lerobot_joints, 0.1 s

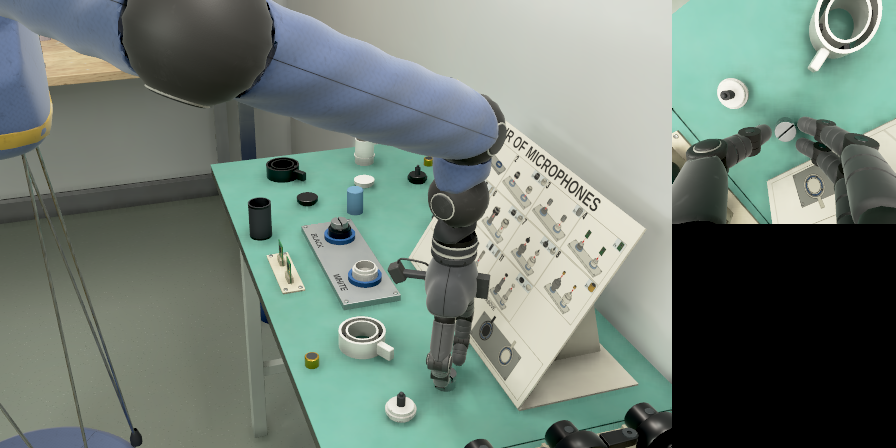R joints 95 72 -122 101 -63 -3 66, 622 -611 843, 0 1 -100, 62 78 0, 32, tips 0 -28 177, 15 27 178, -15 27 178. Torso joints 796. Base. Camera 138 -1417 1576, 32 82 -48, 93 -37 0
{"j1.pos": 95.2, "j2.pos": 72.3, "j3.pos": -122.0, "j4.pos": 100.6, "j5.pos": -63.0, "j6.pos": -3.3, "j7.pos": 65.7, "grip.pos": 21, "thumb_x.pos": 0.0, "thumb_y.pos": -27.9, "thumb_z.pos": 176.9, "index_x.pos": 15.2, "index_y.pos": 26.9, "index_z.pos": 178.1, "middle_x.pos": -15.2, "middle_y.pos": 27.2, "middle_z.pos": 177.9, "t1.pos": 796.2, "forward.pos": 0.0, "left.pos": 0.0, "turn_left.pos": 0.0}

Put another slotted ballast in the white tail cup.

{"j1.pos": 94.3, "j2.pos": 71.9, "j3.pos": -122.0, "j4.pos": 100.1, "j5.pos": -62.1, "j6.pos": -3.5, "j7.pos": 65.5, "grip.pos": 15, "thumb_x.pos": 0.0, "thumb_y.pos": -22.0, "thumb_z.pos": 176.9, "index_x.pos": 15.2, "index_y.pos": 22.0, "index_z.pos": 178.1, "middle_x.pos": -15.2, "middle_y.pos": 22.3, "middle_z.pos": 177.9, "t1.pos": 796.2, "forward.pos": 0.0, "left.pos": 0.0, "turn_left.pos": 0.0}
